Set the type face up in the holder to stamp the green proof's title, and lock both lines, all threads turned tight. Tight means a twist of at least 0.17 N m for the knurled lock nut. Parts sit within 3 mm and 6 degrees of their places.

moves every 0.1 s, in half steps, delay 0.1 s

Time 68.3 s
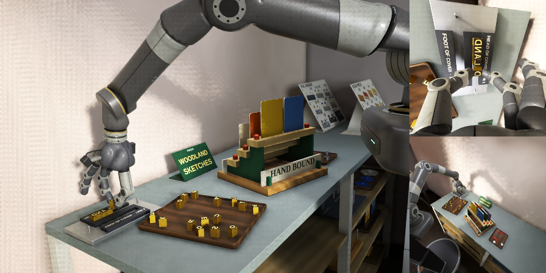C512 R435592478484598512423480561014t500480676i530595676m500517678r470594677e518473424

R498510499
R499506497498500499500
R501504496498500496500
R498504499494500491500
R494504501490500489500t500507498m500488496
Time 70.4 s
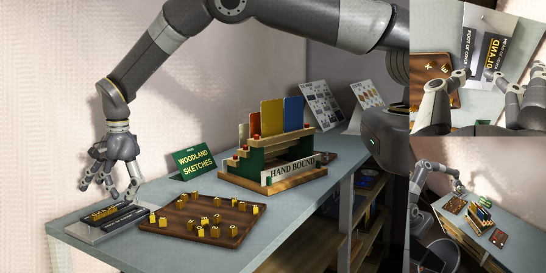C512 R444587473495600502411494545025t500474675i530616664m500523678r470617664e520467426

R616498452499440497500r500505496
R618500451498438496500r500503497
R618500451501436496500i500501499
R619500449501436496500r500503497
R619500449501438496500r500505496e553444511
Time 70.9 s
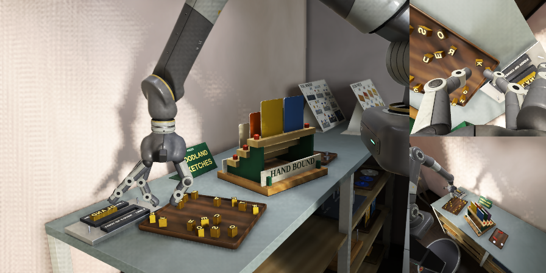C512 R479586458494600500402494481025t500474675i530624657m500523678r470621660e539439428

R618502451499438497500e551450510
R612504454499440497500r500503497e546460514
R603508456501444496500
R578514465501458496500
R550520478499474497500
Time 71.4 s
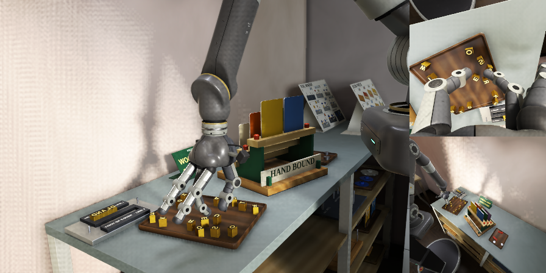C512 R507587446496600498425496434025t500474675i530624657m500523678r470625657e550429430

R523520491498488499500
R508516498
R503510499
R500506500
hold
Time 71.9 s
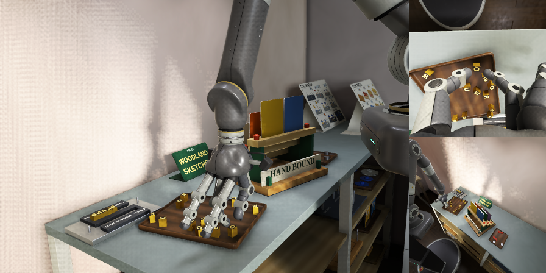C512 R515591443497600497434496425025t500474675i530624657m500523678r470625657e549430433

R499502502
hold
hold
R502506501500498500500
R502514504
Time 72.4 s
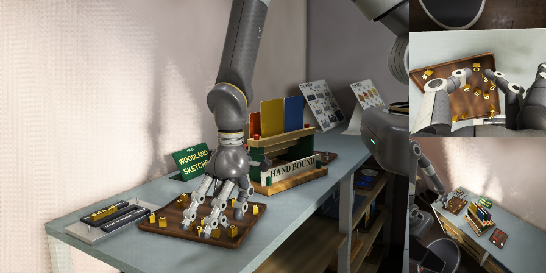C512 R514592443498600497434496425025t500474675i530624657m500523678r470625656e548430433

R501520503
R500524500t500503500m500497500
R500520500t500504500m500496500
R500510500
Rt500504500m500496500
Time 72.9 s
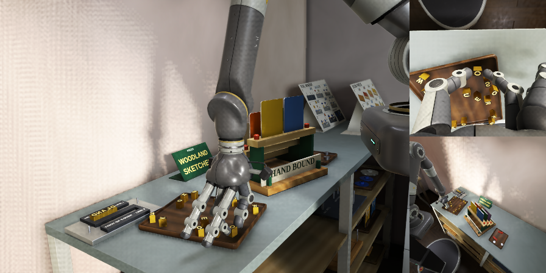C512 R515597443498600497434496425020t500477675i530624657m500520678r470625656e545434436

R500500500t500504500m500496500
Rt500501500m500500501
Rt500502499i500499501m500496498r500498502
R500498500t500505498i500493506m500490496r500493506
R500486500t500508497m500486494
R499468502i500492506r500492506
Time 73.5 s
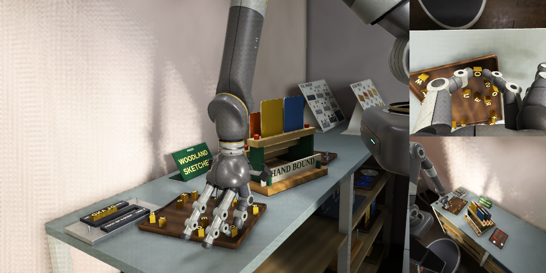C512 R515597443498600497434496425016t500479675i530623658m500518677r470623658e545434436

R496454502500502500500t500509497i500492506r500492506
R487448506500508500500i500492506r500492506
R459460519500522500500i500492505r500492505
R430478533499538502500i500492505r500492505
R407494547496552502500i500492505r500492505
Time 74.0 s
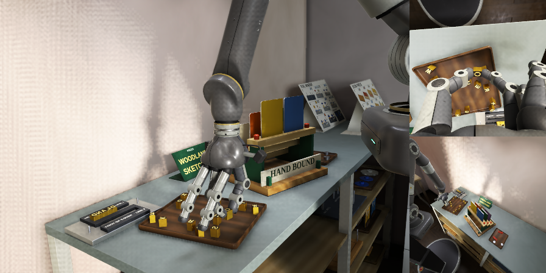C512 R510586445497600497428496431014t500479675i530611668m500517677r470611668e551428432

R392500556497562505500i500492505r500492505e453540495
R384500556498564506500i500492505r500492505e447546489
R383500555498564506500e448550488
R383500557499566509500e448556485
R383500557502566508500e446562481
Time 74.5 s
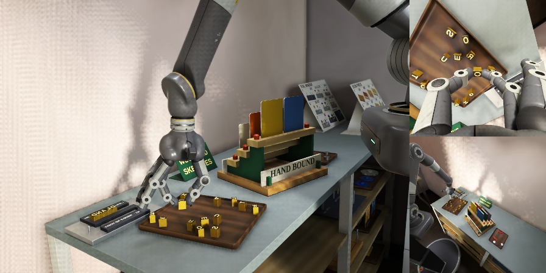C512 R481585460492600498402492481014t500479675i530599675m500517677r470599675e539439430

R384500556502566508500i500501499e446568481
R383502555502564508500
R388502553504562508500
R399504548504556508500i500498500
R425510534503542507500
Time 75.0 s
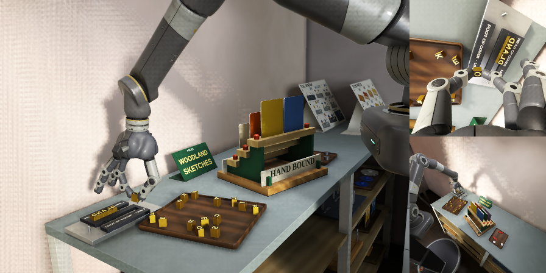C512 R449586475488599506410486542014t500479675i530599675m500517677r470598675e523460425

R454516522502526504500i500496501
R480516513502512504500
R494512506
R500506500
R500504500
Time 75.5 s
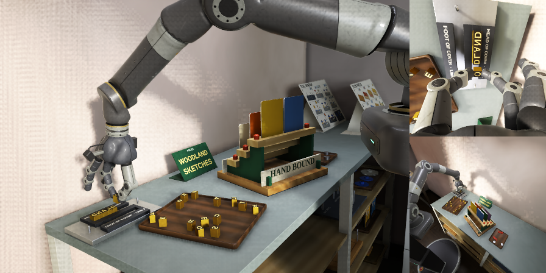C512 R437589481487599511422483561014t500479675i530595676m500517677r470598675e518473425

R500502500
hold
hold
R502504501
R502510501500502500500
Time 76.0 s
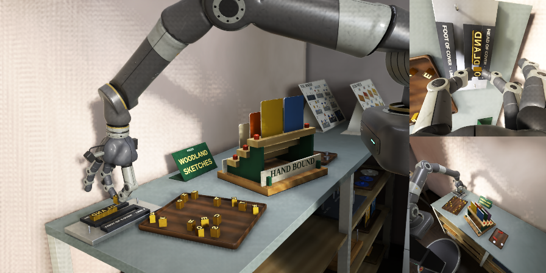C512 R437589481486598511422483560014t500479675i530594676m500517677r470598675e518473425

R500516500
R498516499
R498512499
R500508500
R501506498498500499500
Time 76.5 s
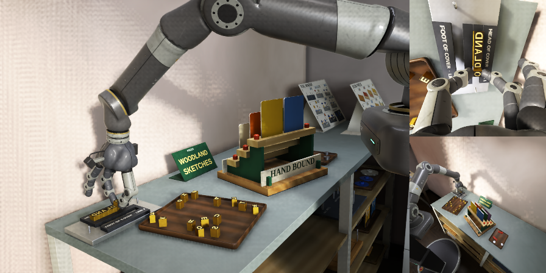C512 R437593481486598511423483561014t500479675i530594676m500517677r470598675e517475426

R501504498495500497500
R497502501493500493500
R494504501492500487500t500506498m500491497
R492502502490500486500t500502499m500497499
R494502501490500489500t500499500m500501500
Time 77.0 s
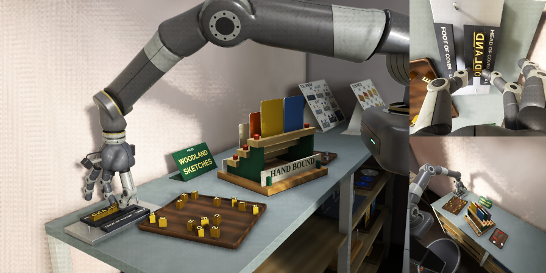C512 R436595480494600505422492562015t500479675i530594676m500517677r470598675e516480429

Rt500498500m500502500
R500500500498500499500
hold
Ri500502499r500502499
R500496500t500499500m500502500
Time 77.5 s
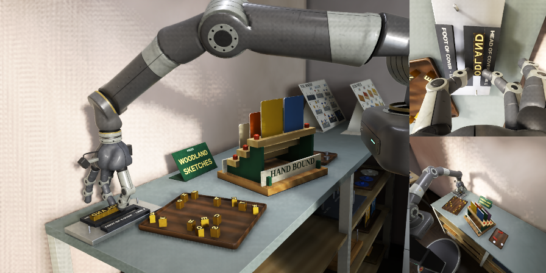C512 R436595481497600502422497562019t500477675i530594676m500520678r470598675e515485434

R500484500t500498500
R503472499i500512494m500502500r500511493
R509464497500502500500i500516491m500502500r500515491
R519464489500506500500i500521488r500515490
R545476472500514500500t500499500i500517489r500513490
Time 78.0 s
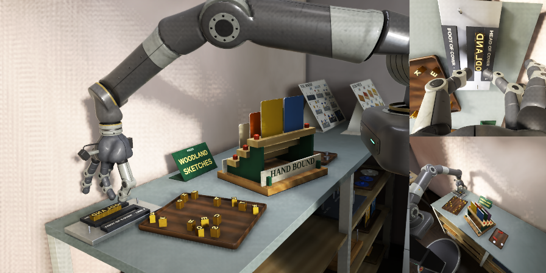C512 R437588480497600502422497563023t500476675i530608669m500522678r470611668e516481432

R570490455501522498500i500512491r500506495e518432436
R588496443501528498500i500506495e525430426
R596498438500532500500i500503497e534430427
R604500437498534499500i500504496r500505496
R607498436499534497500i500503497r500505496
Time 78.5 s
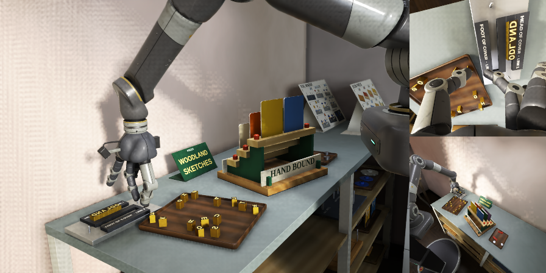C512 R459586466497600503440496580024t500475675i530622659m500523678r470617664e523462416

R606498433501534498500i500504496r500505496
R606500433501534498500r500505495
R598506438499532497500r500504496e539464444
R587510447499528497500r500504496
R562516460499520497500i500503497
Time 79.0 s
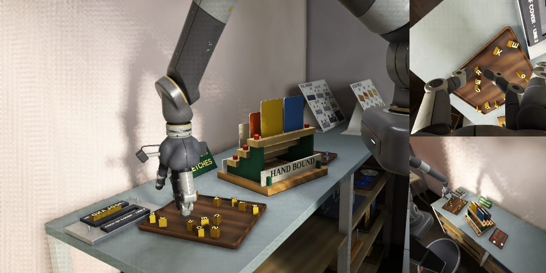C512 R487587448498600504468496595024t500475675i530622660m500523678r470620661e535446400

R540520476499512497500
R517518489
R504516498
R500510500i500503497
R500506500
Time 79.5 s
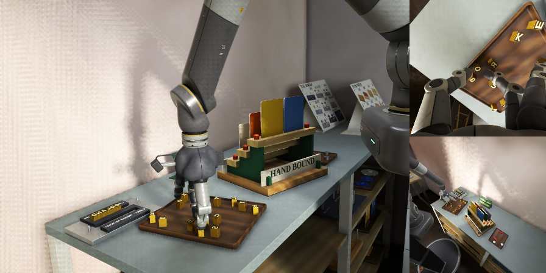C512 R495591444499600503476496597024t500475675i530621660m500523678r470621660e537445396

hold
Ri500503497
hold
Ri500503497
Ri500503497
R500506500i500503497
R500512500i500503497
R500520500i500503497r500505496
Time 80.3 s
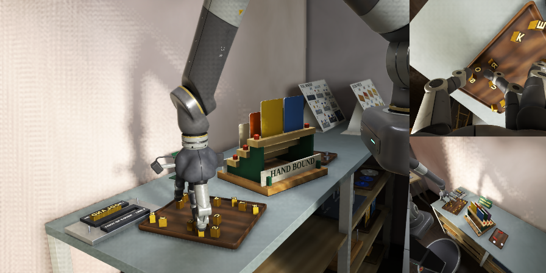C512 R495592444499600503476497597024t500475675i530617663m500523678r470621660e537446396

R500524500t500502500i500508493m500498500r500504497
R500520500t500504501m500496501
R500512500
Rt500504500m500496500
Rt500505500m500494500
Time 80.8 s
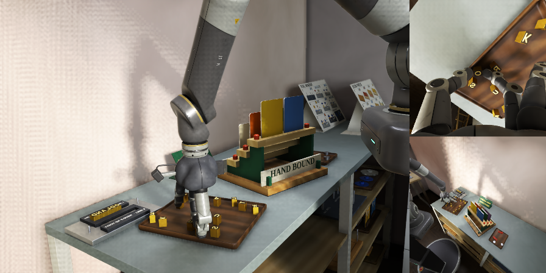C512 R495597443499600503476497597020t500477676i530621661m500520678r470623658e534448397

Rt500501500m500497499
Rt500504498i500502498m500492497r500500499
R501506503t500508497i500497502m500487495r500496503
R501494503t500510496i500493505m500486494r500492506
R501476503i500492506r500493506
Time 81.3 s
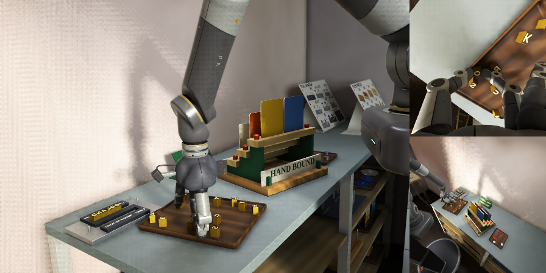C512 R495597443499600503476497597016t500478675i530620662m500517678r470619662e534448397

R496456502t500510497i500495503r500495503
R491446506502498501500i500499501r500498501
R469458522502490501500i500501500r500497502
R445476540504484501500r500493504
R421492558506478502500e467534521
